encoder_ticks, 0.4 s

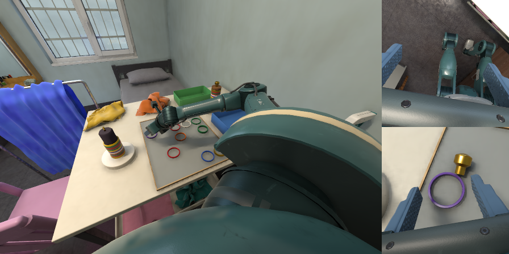R joints 69 67 -89 109 -143 46 59, 549 -308 54, 71 5 -70, 9 -100 1, 67. L joints -18 136 45 112 136 -89 47, 351 225 343, 0 0 -100, 0 -100 0, 110. Torso joints 352. Base. Head -50 41. Camera 84 -64 489, 49 -58 -65, -76 -65 0
2836,2811,1038,3293,417,2566,2725,67,1840,3592,2563,3321,3600,1038,2584,110,352,0,0,2048,1482,2512

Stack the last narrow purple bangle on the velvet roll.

2800,2762,1044,3244,365,2574,2782,63,1841,3592,2563,3321,3600,1037,2584,110,352,0,0,2048,1483,2511
